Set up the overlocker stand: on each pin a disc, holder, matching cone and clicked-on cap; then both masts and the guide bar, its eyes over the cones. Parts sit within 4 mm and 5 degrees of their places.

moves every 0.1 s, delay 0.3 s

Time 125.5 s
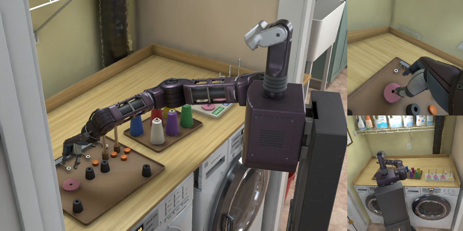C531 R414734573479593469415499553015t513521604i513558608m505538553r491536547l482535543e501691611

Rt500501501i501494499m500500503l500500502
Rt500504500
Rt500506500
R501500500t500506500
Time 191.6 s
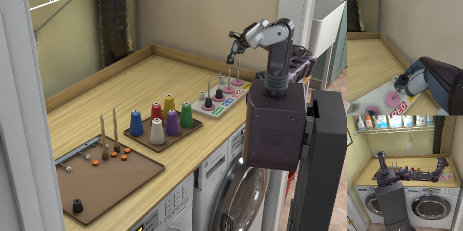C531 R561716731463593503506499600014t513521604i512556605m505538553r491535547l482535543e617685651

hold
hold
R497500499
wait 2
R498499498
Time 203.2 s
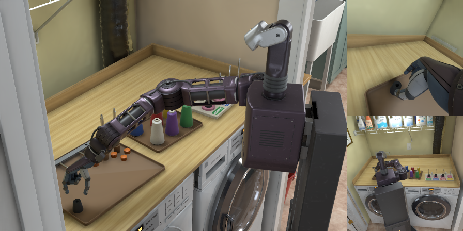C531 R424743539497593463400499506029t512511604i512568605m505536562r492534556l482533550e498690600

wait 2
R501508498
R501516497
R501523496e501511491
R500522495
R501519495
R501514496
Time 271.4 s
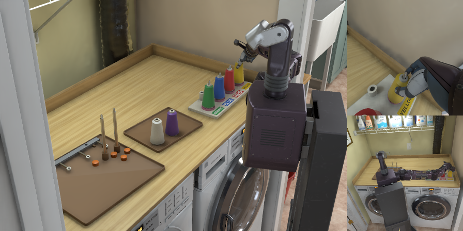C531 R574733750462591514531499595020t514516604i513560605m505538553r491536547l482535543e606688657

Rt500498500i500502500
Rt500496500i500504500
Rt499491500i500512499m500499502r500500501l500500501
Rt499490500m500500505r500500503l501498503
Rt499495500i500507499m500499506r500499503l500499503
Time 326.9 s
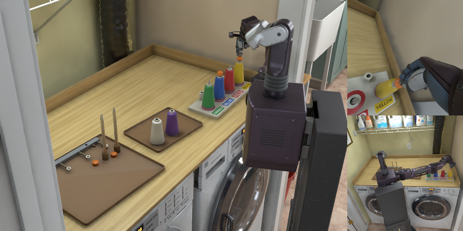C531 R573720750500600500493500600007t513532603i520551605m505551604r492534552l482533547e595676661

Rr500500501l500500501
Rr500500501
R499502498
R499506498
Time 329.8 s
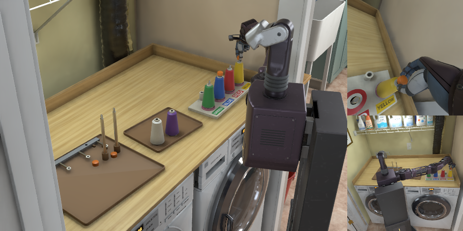C531 R573723750500600500493500600019t513523604i520555605m505554605r492534553l482533548e596677661

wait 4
R499501498
R499503498
R499503498
hold
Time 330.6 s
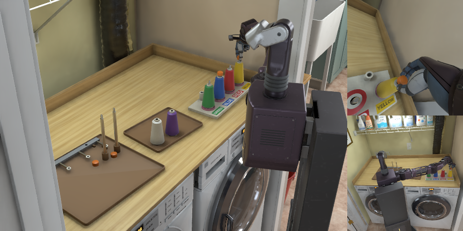C531 R573723750500600500493500600019t513523605i520555605m505554605r492534553l482533548e595677661

hold
hold
hold
Rm500499500
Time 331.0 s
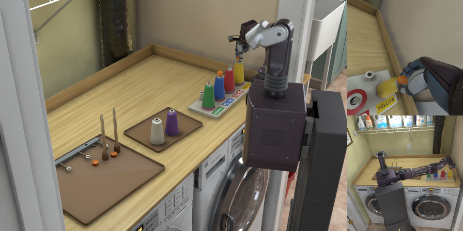C531 R573724750500600500493500600019t513523605i520555605m505554605r492534553l482533548e595677662

Rt500501500i500499500
Rt500499500i500501500m500501500
Rt500497500i500503500m500503500
Rt500495500i500505500m500505500
Rm500505500
Rr500500501l500500501
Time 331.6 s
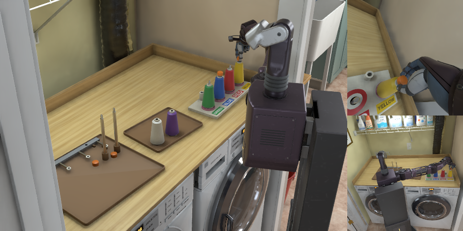C531 R573724750500600500493500600022t513522605i520556605m506556605r492534553l482533548e595677662

Ri500502500m500502500r500500502
hold
R499495498r500500502l501500501
R499490498
R500487498
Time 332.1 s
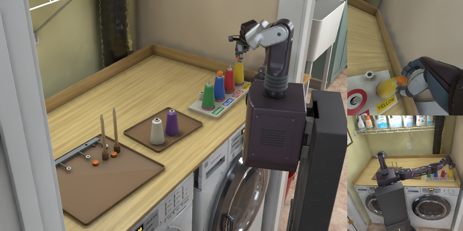C531 R573724750500600500493500600031t513518605i520561605m506561605r492534554l482533549e595677662

R500488498l500500501
hold
hold
hold
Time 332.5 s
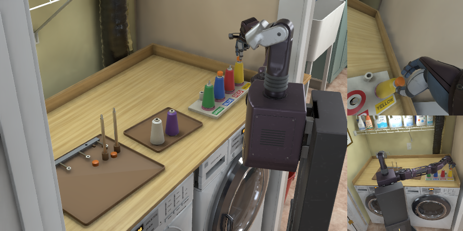C531 R574721750500600500493500600031t513517605i520561605m506561605r492534555l482533550e595676661

Rt500507500i500495500m500494500
Rt500513500i500489500m500488500
Rt500512500i500489500m500488500
Rt500505499i499498500m500498499
Rt502517493i498492497m499492496r500500498l500500498
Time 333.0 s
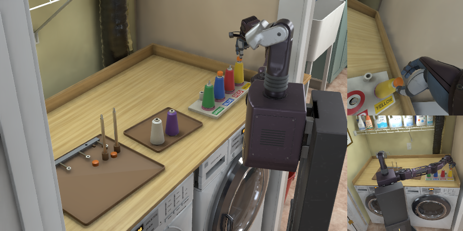C531 R573720750500600500493500600020t513523605i520556605m506556605r492534556l482533550e595676661

R499499498t500505498i499497499m500497499r500499500l500500499
Rt502517493i499490497m499490496r500500498l500500499
Rt503523487i498487495m499487494r500500497l501500498
Rt504528482i498485493m499485492
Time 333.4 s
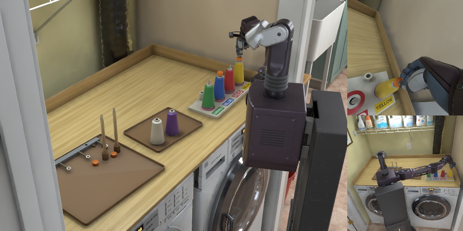C531 R573720750500600500493500600000t514536602i519549604m505548603r492534555l482533549e595676661

Rt499490504i501501501m500505503r500500502l500500502
Rt498491504i499503502m500506504r500500502l500500502
R498502498t498484506i498504503m501510506
R498506497r500500501l500500501
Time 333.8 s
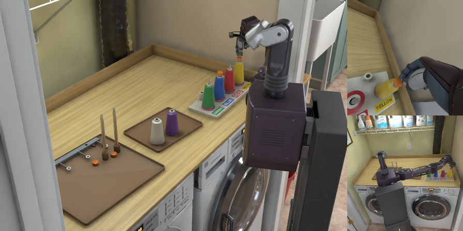C531 R573720750500600500493500600000t515546598i522544603m505538600r492534552l483533547e595676662

R498509497
R499511498i499499499
R499513498t500499501m500503502
R498515498m500503502
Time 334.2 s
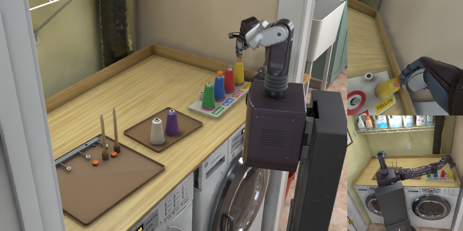C531 R573721750500600500493500600002t513532604i521548606m505545604r492534555l482533550e595676662

R498516499i499496499m500503502
R498515500t501505498i499493498m500499501r500500499l500500499
R498511501t502511495i498489496m500495499r500500497l501500498
R498506501t502515493i497487495m500493498
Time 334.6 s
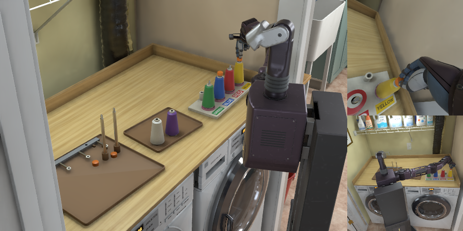C531 R573721749499600502493498600004t512533604i520551606m505548603r492534555l482532550e595676662

R498500501t502516493i497486495m500493498l501500498
R499494501t502511496i498488496m500499500r500500498l500500498
R500493500t502505499i499492498m500503502r500500498l500500498
Rt500499501m500503502
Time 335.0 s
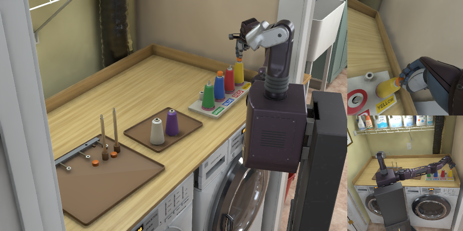C531 R573722749500600500493500600001t512533603i520551606m505542601r492534553l483532548e595677662

Rt499493503i500503501m500503503r500499503l500500502
R499497496m500503502l500500502
Rr500500502
Rt500486500i500513500m500512500r500500501l500500501
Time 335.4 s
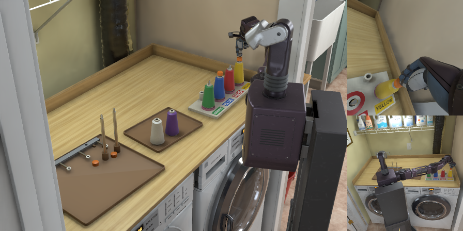C531 R573720750500600500493500600000t513536603i519545605m505546604r492533552l482532547e596676661

Rm500512500r500501501l500500501
Rl500500501
Rl500500501
Rr499500501
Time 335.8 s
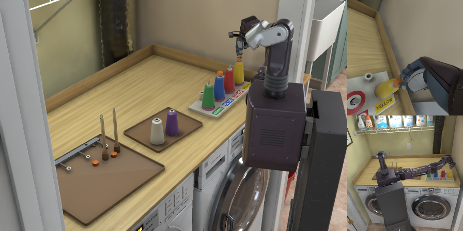C531 R573720750500600500493500600020t512523604i520556605m505556605r492533554l482532549e595676662

hold
R499502498
R499507498
R499510498
R499511498
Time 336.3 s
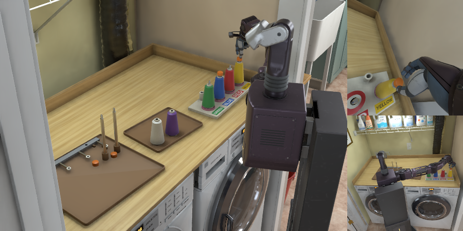C531 R573720750500600500493500600028t512519604i519560605m505560605r491533555l482532550e595676661

R499508498
R499504498
hold
hold
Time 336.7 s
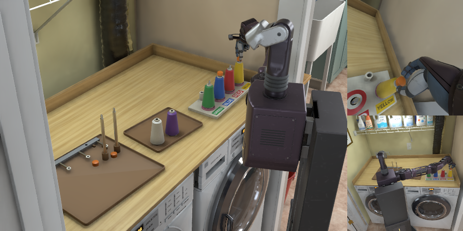C531 R573724750500600500493500600028t512519604i519560605m505560605r491533555l482532550e595677662

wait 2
Rt500504500i500495500m500495500
hold
Rt500504500i500495500m500495500
Rt500503500i500495500m500495500
Rt500503500i500495500m500499500
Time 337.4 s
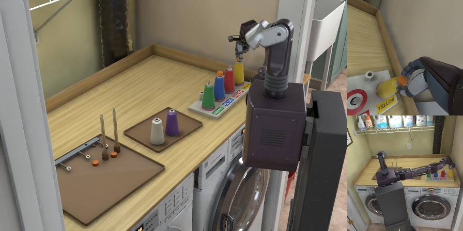C531 R573724750500600500493500600024t513521604i520557605m505557605r491533555l482532550e595677662

Rt500502499i500499499m500499499r500501499
R499498497i500500499m500499499r500501498l500501499
R499496497l500501498
R499495497r500500498
Rt500501500i500498500
hold
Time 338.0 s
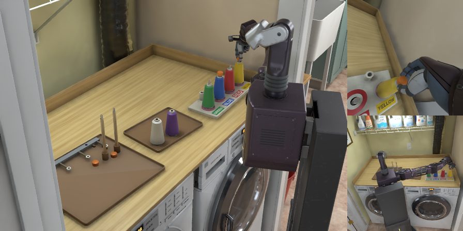C531 R573724750500600500493500600020t513523604i520555605m505555606r491534554l482533549e595677662

hold
Rm500497499
R499498498
Rm500498499
hold
Rt500502500
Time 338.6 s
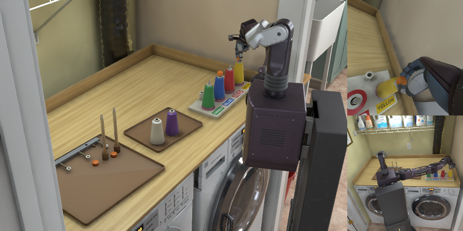C531 R573723750500600500493500600020t513523604i520555606m505556606r491534553l482533548e596676661

hold
Ri500499500
Rt500501500m500499500
Rt500499500i500501500m500501500
Rt500497500i500503500m500503500
Rt500494500i500505500m500505500
Ri500507500m500507500r500500501l500500501
Rm500505500r500500502
Rt500498500
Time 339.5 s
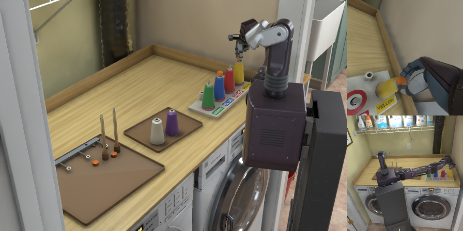C531 R573723750500600500493500600023t512521604i520557606m505557606r491534553l482533548e595676662

Rl501500501
Rr500500501
R499498497
R498490497l500499501
